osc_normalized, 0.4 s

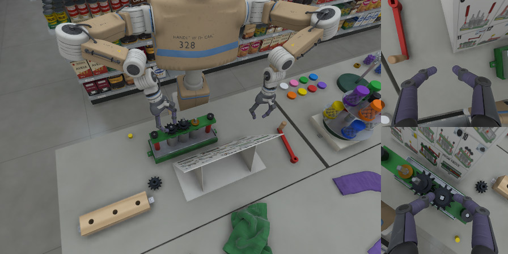R 400 -195 205, 32 29 -90, 70 -72 2, 37, tips 0 -28 146, 0 26 146. L 386 248 147, 19 -1 -98, -4 -100 0, 31, tips 0 24 146, 0 -23 146. Base. Camera 885 -230 944, -52 14 -84, 20 98 3

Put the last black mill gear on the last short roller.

[0.458, -0.180, -0.042, -0.156, 0.207, -0.230, 0.30, 0.000, -0.011, 0.003, 0.000, 0.018, 0.003, 0.002, 0.004, -0.002, 0.000, 0.000, 0.000, 0.50, 0.000, 0.000, 0.000, 0.000, 0.000, 0.000, 0.000, 0.000, 0.000]
